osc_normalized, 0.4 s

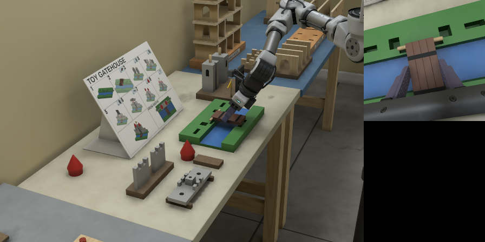R 623 214 54, 53 9 -84, 19 -98 2, 55. Base. Camera -242 1554 839, 56 -69 -45, -79 -61 -4

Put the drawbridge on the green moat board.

[-0.005, -0.004, -0.033, 0.037, 0.037, 0.000, 0.20, 0.000, 0.000, 0.000]
